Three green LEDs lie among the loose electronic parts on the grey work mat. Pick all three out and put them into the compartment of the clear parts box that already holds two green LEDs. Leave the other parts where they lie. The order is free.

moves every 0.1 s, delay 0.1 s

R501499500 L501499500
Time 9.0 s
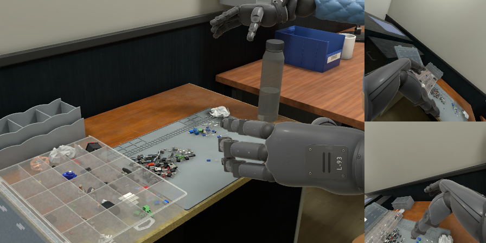C525 R530564531438545436425490565096t517487622i529606624m506607625r482607621e648549513 L525558367492533594600499509096t517513622i529394624m506393625r482393621e625572327

Rm500498500
Rm500481499r501490501
Rm500456486r504458495
Ri500499500m500444464r505436468
Rm500456457r504447448
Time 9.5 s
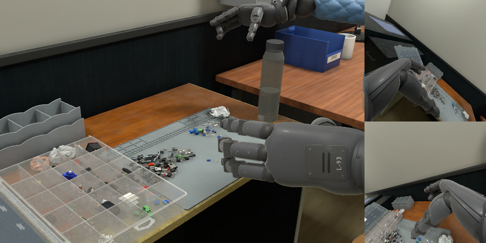C525 R530565531438545436425490565087t517487622i529606624m506575618r484580621e648549513 L525558367492533594600499509096t517513622i529394624m506393625r482393621e625572327

Rm500480467r501474453
Rr500496474
Rm500498493r500500492
Ri500499501m500499496r500500497
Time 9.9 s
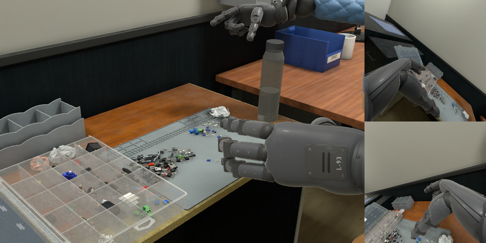C525 R530564531438545436425490565071t517487622i529605624m506544579r487540569e648549513 L525558367492533594600499509096t517513622i529394624m506393625r482393621e625572327

R499497495502499501500t500506502i499489502m500500497
R495495488504498501500t500511502i498483500
R491495482508496501500t500512502i499486499
R489497479513493502500t500511500i499490493
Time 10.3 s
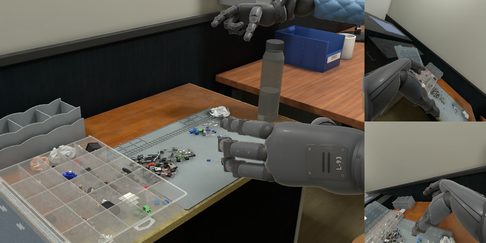C525 R528564527439547436423486563057t517494624i528591625m506544575r487540567e648549513 L525558367492533594600499509096t517513622i529394624m506393625r482393621e625572327

R488499478515492503500t500510494i499490486
R488502477515491503500t500509491i499489486
R488502477515491503500t500511485i499490490
R488502477515492503500t500511488i499490497
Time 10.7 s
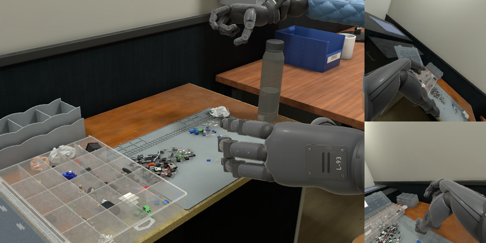C525 R523565518445559441417470548036t517508618i527577611m506544575r487540567e644550516 L525558367492533594600499509096t517513622i529394624m506393625r482393621e625572327

R488503477516492502500t500511492i499490499
R488504477516492502500t500510497i499488500
R488504478515492503500t500510499i499489500
R488505478515491503500t500510500i499495500
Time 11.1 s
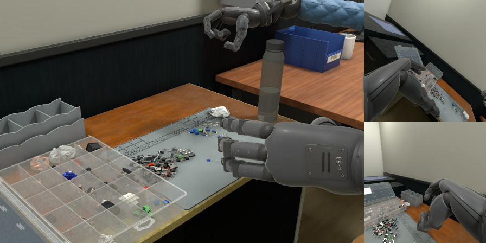C525 R517567508449570450414458529017t517521608i526565609m506544575r487540567e639552518 L525558367492533594600499509096t517513622i529394624m506393625r482393621e625572327

R488506477515491503500t500508500i500497500
R489506477515492502500t500507500i500499500
R489506478515492502500t500499499i500497499
R489507478515492503500t501504497i499490495m500500497r500500498
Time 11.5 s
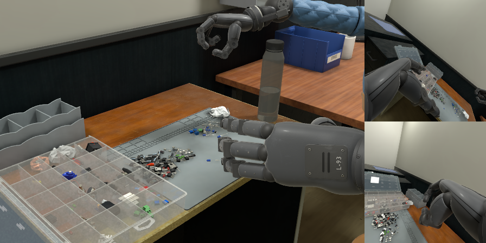C525 R512571498452579461413450507004t517531608i525560609m506544575r487540567e632554520 L525558367492533594600499509096t517513622i529394624m506393625r482393621e625572327

R489508478515492503500t500501500i500499500m500500499r500500499
R489508477515491503500i500502501r500500501
R489509478516491503500t500501500i500502501m500500501r500500501
R490510479516492502500t500501500i500503501m500500501
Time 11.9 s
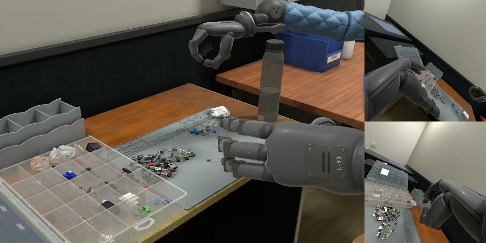C525 R506575489453584474417448483002t517532608i525558608m506544574r487540567e625558521 L525558367492533594600499509096t517513622i529394624m506393625r482393621e625572327

R490511479515492502500
R490512480515492503500
R492514481515492503500
R493515482515492502500
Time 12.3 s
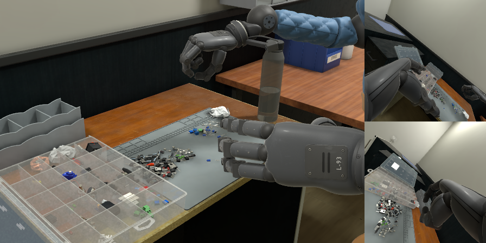C525 R501581480451587489422451461002t518533607i525559609m506544575r487540567e616561519 L525558367492533594600499509096t517513622i529394624m506393625r482393621e625572327

R494516485512493502500
R495516490508495501500
R498511494504497501500
hold
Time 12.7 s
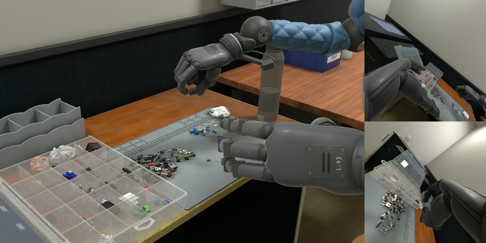C525 R498589475450587498427457446002t518533607i525560609m506544575r487540567e610563518 L525558367492533594600499509096t517513622i529394624m506393625r482393621e625572327

hold
R501499500500500500500
R501499500
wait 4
R502498500
R502497500
